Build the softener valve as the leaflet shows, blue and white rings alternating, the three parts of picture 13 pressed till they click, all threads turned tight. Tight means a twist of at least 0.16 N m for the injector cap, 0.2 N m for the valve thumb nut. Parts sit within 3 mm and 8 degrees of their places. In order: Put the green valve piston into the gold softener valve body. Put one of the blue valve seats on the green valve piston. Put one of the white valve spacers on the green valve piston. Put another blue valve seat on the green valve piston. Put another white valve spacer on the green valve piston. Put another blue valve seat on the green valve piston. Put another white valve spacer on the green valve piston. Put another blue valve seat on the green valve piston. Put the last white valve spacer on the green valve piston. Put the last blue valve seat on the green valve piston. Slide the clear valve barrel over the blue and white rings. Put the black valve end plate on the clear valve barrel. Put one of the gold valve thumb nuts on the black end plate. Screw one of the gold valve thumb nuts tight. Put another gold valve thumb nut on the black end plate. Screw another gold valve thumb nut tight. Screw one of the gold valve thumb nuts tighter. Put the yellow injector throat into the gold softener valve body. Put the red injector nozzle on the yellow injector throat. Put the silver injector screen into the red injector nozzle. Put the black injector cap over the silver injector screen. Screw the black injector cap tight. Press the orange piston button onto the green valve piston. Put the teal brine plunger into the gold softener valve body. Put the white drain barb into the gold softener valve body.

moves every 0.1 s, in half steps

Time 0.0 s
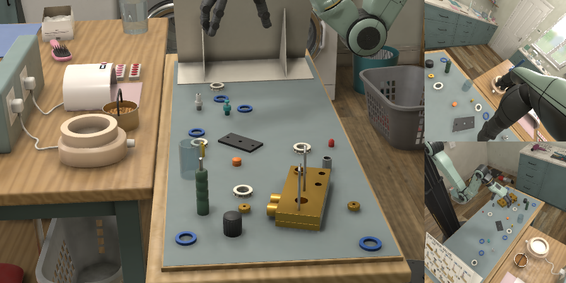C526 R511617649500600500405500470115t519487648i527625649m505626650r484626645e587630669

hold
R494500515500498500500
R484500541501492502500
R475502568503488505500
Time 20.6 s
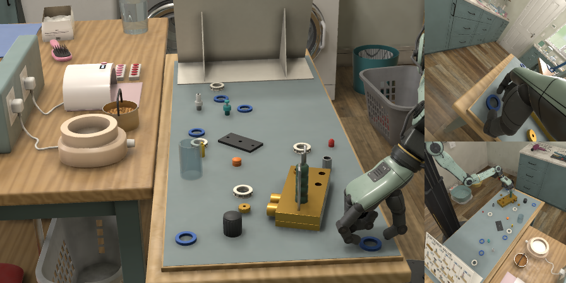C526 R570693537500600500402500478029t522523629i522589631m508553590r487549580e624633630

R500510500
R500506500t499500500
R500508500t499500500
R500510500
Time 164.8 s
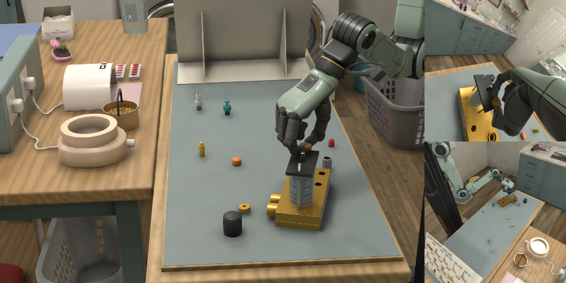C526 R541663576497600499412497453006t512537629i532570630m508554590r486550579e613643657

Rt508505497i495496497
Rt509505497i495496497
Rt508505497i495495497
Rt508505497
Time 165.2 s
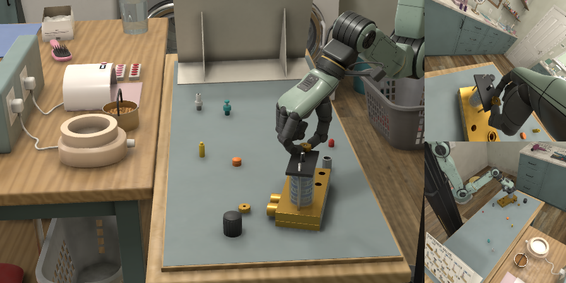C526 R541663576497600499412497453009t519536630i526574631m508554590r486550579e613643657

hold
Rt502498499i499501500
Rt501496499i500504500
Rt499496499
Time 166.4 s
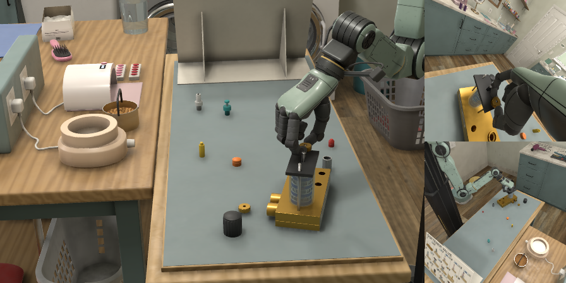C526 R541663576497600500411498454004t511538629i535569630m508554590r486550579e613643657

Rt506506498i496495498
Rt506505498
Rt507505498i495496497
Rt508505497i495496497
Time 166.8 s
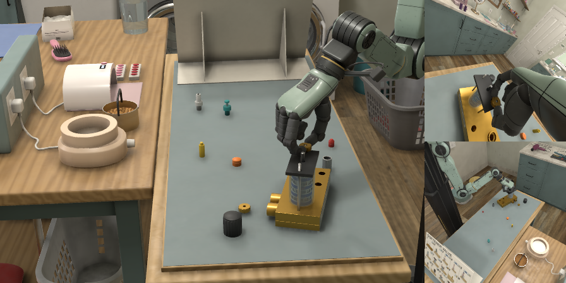C526 R541663576497600499412497453006t513537629i532571631m508554590r486550579e613643657

Rt509505497i494496497
Rt509505497i495495497
Rt508505497i496494497
Rt507505497
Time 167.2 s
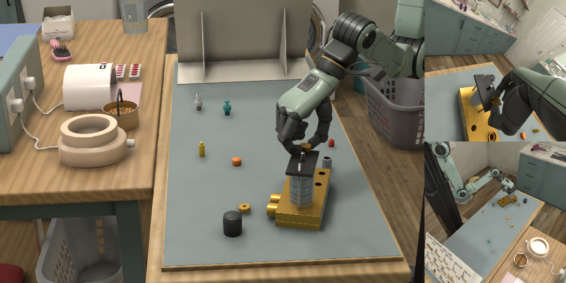C526 R541663576497600499412497453009t520536630i524574631m508554590r486550579e613643657

Rt503498499i499500499
Rt502497499i500503500
Rt501497499i500504499
Rt498498500i503503500
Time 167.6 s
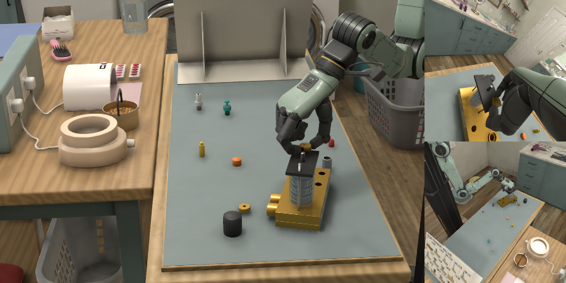C526 R541663576497600499412497453015t522532629i524577630m508554590r486550579e613643657

Rt492500500i507500500
Rt488502500i511497500
Rt488503500i510495500
Rt494504500i505495500
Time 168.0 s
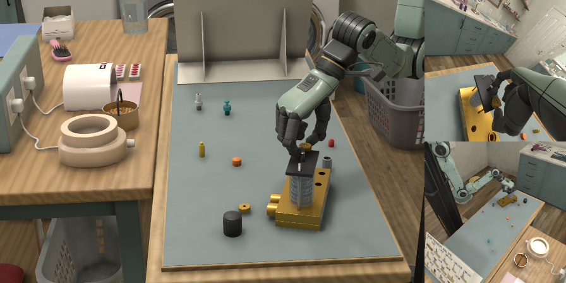C526 R541663576497600500412497453011t508534629i537574631m508554590r486550579e613643657

Rt501507499i499493499
Rt506509498i496491497
Rt507507498i495492497
hold
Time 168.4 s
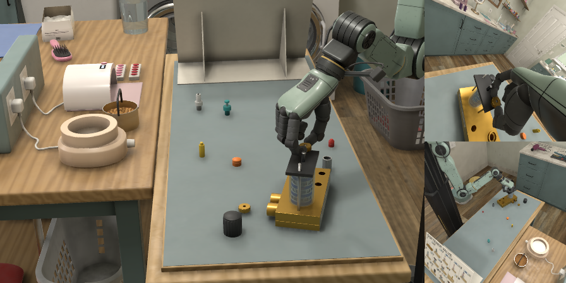C526 R541663576497600499412497453005t511538629i534569630m508554590r486550579e613643657

Rt506505498i496495498
Rt507505498i496496498
Rt508505497i496496497
Rt508505497i495496497
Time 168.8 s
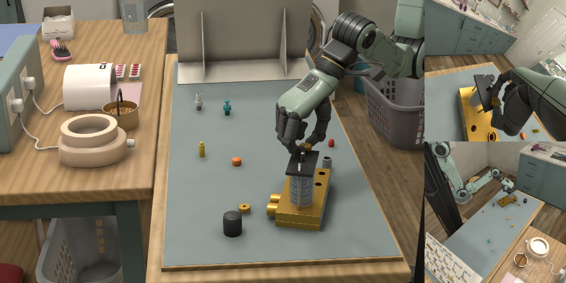C526 R541663576497600499412497453007t514537629i531572631m508554590r486550579e613643657

Rt508505497i495495497
Rt508505497i496494497
Rt507505497i497494497
Rt503498499i497500499
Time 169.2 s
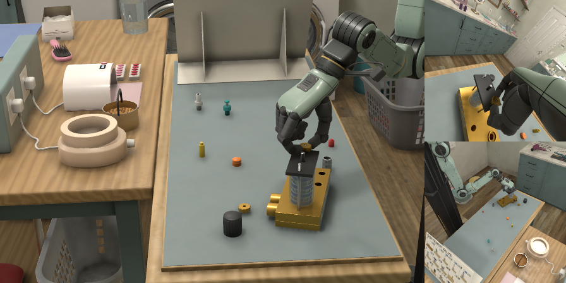C526 R541663576497600499412497453009t521535630i524574631m508554590r486550579e613643657

Rt502497499i499502500
Rt501497499i500504500
Rt499498500i502504500
Rt494499500i506502500
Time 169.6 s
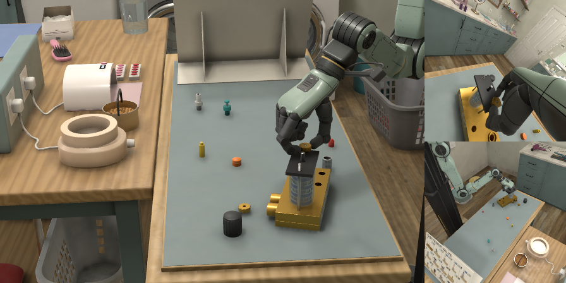C526 R541663576497600499412497453015t522532629i524578631m508554590r486550579e613643657

Rt489501500i510498500
Rt488503500i511495500
Rt492504500i507495500
Rt498506499i501494498
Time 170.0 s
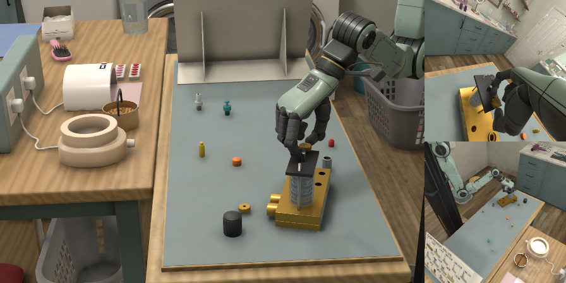C526 R541663576497600500412497453010t508535629i537573631m508554590r487550579e613643657

Rt504508498i497492497
Rt506509498i495491497
Rt506506499
Rt506505498i496495498
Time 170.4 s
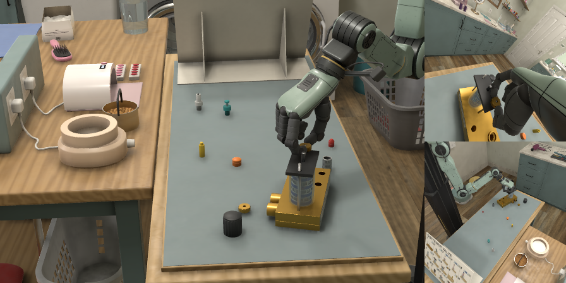C526 R541663576497600499412497453004t511538629i534569630m508554590r486550579e613643657

Rt507505498i496496498
Rt507505498i495496498
Rt508505497i495496497
Rt509505497i495496497
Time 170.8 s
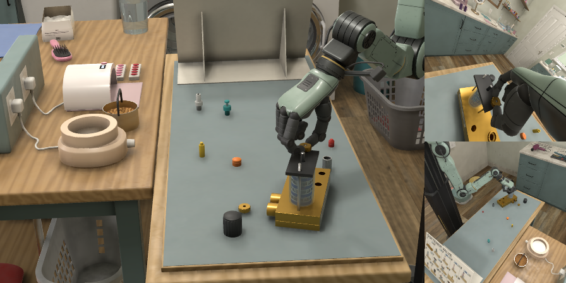C526 R541663576497600499412497453007t515537629i529572631m508554590r486550579e613643657

Rt509505497i496495497
Rt508505497i497494497
Ri498493497
Rt502498499i498501499
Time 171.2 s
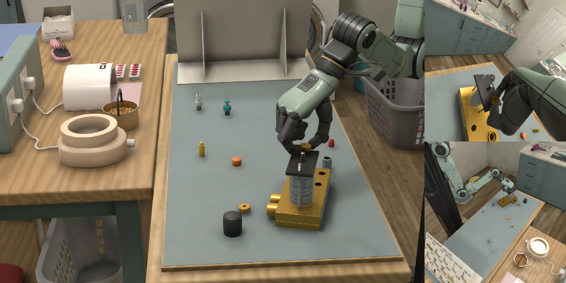C526 R541663576497600499412497453009t521535629i524574631m508554590r486550579e613643657

Rt501496499i499504500
Ri500504500
Rt496498500i504502500
Rt491500500i509499500
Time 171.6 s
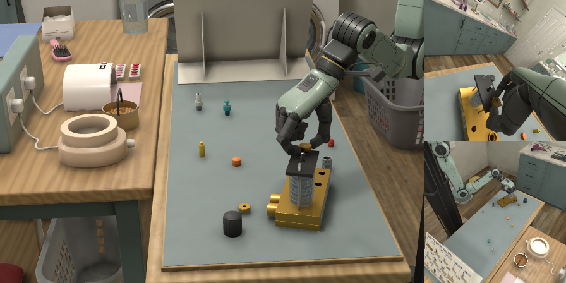C526 R541663575497600499412497453015t519532629i526578631m508554590r486550579e613643657

Rt488502500i512497500
Rt490503500i510496500
Rt496505500i504494499
Rt502508499i498492498
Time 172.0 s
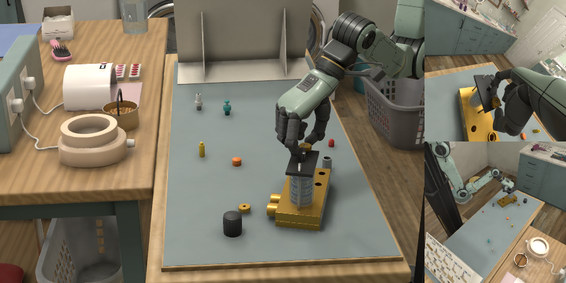C526 R541663576497600500412497453008t509536629i538572630m508554590r486550579e613643657

Rt505510498i494490497
Rt506507499
Rt506506498i496495498
Rt506505498
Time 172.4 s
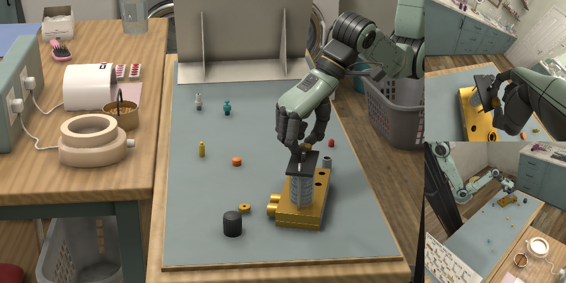C526 R541663576497600499412497453005t511538629i534569630m508554590r486550579e613643657

Rt508505497i496496497
Rt508505498i495496497
Rt509505497i495496497
Rt509505497i495495497
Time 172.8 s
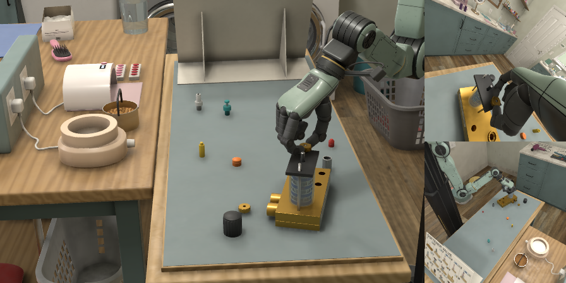C526 R541663576497600499412497453007t516537629i529573631m508554590r486550579e613643657

Rt509505497i496494497
Ri497493497
Rt504498499i498500499
Rt502497499i499502500
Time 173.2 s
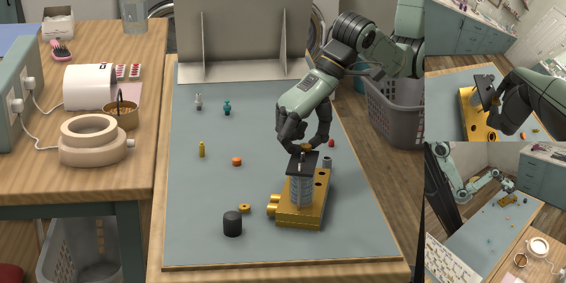C526 R541663576497600499412497453011t522534629i524575631m508554590r486550579e613643657

Rt501496499i500504499
Rt498498500i502503500
Rt493500500i507501500
Rt489502500i511497500
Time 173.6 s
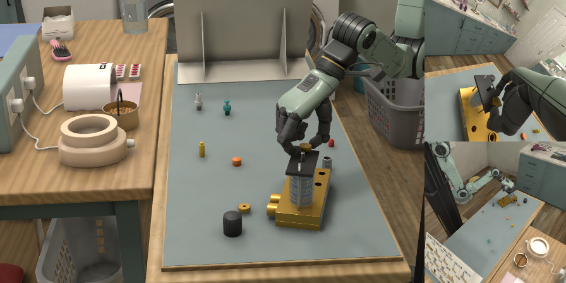C526 R541663576497600499412497453015t517532629i529578631m508554590r486550579e613643657

Rt488503500i511495500
Rt493504500i506495500
Rt500506499i500494499
Rt505509498i496492497
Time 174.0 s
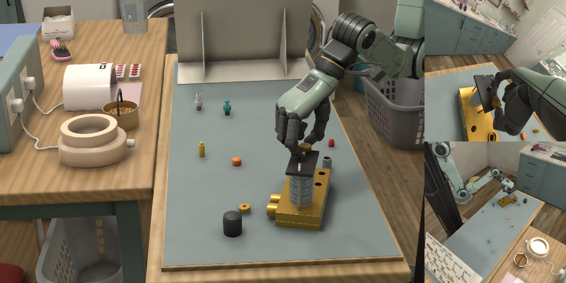C526 R541663576497600500412497453008t509536629i537572631m508554590r486550579e613643657

Rt506509498i495491497
Rt506506499i496494498
R500500498i496495498
Rt507505498i496496497
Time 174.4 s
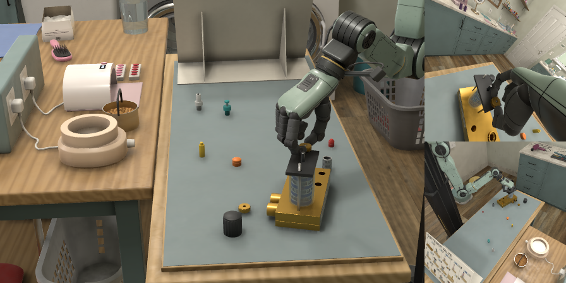C526 R541663576497600499412497453005t511538629i533569631m508554590r486550579e613643657

Rt508505497i495496497
Rt509505497i495496497
Rt509505497i495496497
Rt508505497i496495497
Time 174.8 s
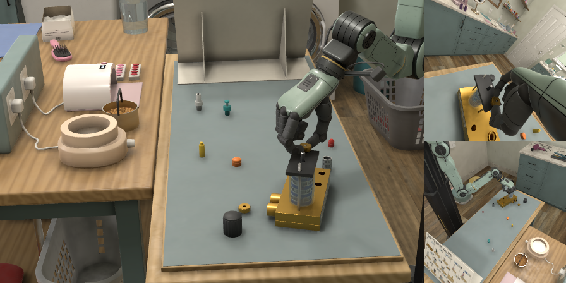C526 R541663576497600499412497453008t518536629i527573631m508554590r486550579e613643657

Rt507505497i496494497
Rt506505497i498493497
Rt502497499i499501499
Rt501496499i500504500
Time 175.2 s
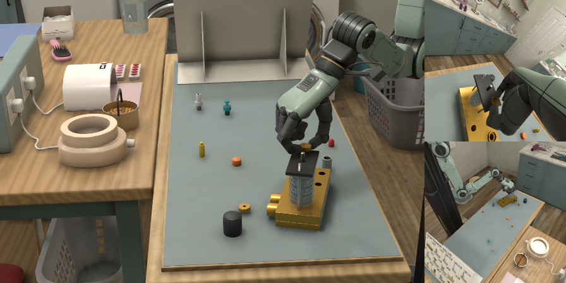C526 R541663576497600499412497453011t522534629i524575630m508554590r486550579e613643657

Rt499497499i501504500
Rt495499500i505502500
Rt490501500i509499500
Rt488502500i512496500
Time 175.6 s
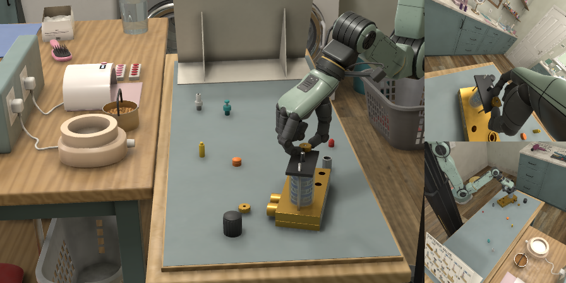C526 R541663576497600500412497453014t514532629i531577631m508554590r486550579e613643657

Rt491503500i509495500
Rt497505500i503494499
Rt503508499i497492498
Rt505510498i494491497
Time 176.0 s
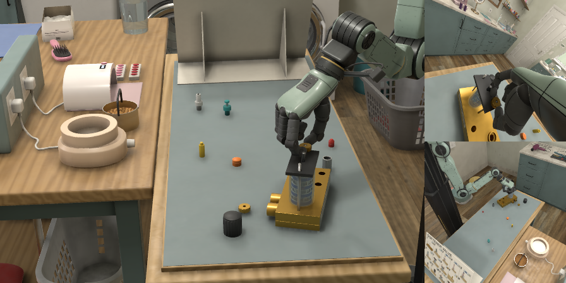C526 R540663576497600500412498453005t510537629i536569630m508554590r486550579e613643657

Rt506507499
Rt506506499
Rt507505498i496496498
Rt508505497
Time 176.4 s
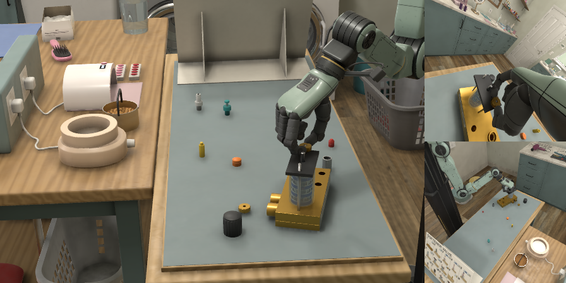C526 R541663576497600499412497453005t511538629i533570631m508554590r486550579e613643657

Rt509504497i495496497
Rt509505497i495496497
Rt509505497i495495497
Rt508505497i496494497
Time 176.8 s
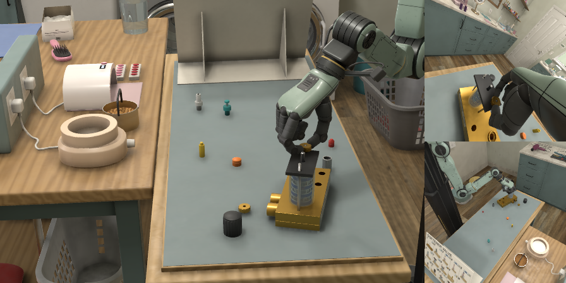C526 R541663576497600499412497453008t519536630i526574631m508554590r487550579e613643657

Rt507505497
Rt502498499i498500499
Rt501497499i499503499
Rt500496499i500504500
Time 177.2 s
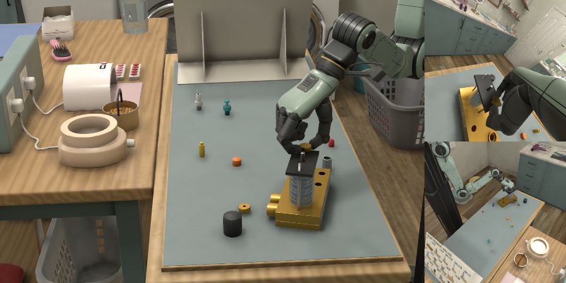C526 R541663576497600499412497453013t522533629i524576630m508554590r486550579e613643657

Rt497498499i503503500
Rt492500500i508500500
Rt488502500i511497500
Rt489503500i510495500
